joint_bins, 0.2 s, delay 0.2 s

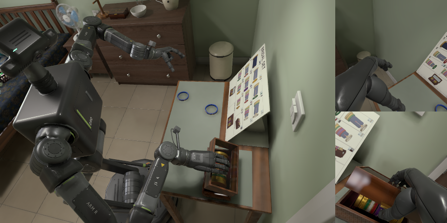R joints 47 47 -71 117 -1 -77 93, 509 -189 110, 41 4 -91, 88 -29 38, 78, tips 16 2 125, 21 94 126, 4 96 126, -12 96 122, -28 96 106. L joints 44 90 -62 132 17 -56 138, 440 374 203, 58 -35 -74, -58 -81 -8, 95, tips 15 8 124, 24 -101 126, 6 -102 125, -10 -40 66, -21 -39 60. Torso joints 336. Camera 430 -557 915, -8 64 -76, 98 -9 -18

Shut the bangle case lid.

114 123 119 120 79 126 145 189 128 128 128 128 127 128 128 128 128 128 129 128 128 127 129 128 128 128 128 128 128 128 250 128 128 128 128 128 128 128 128 128 128 128 128 128 128 128 128
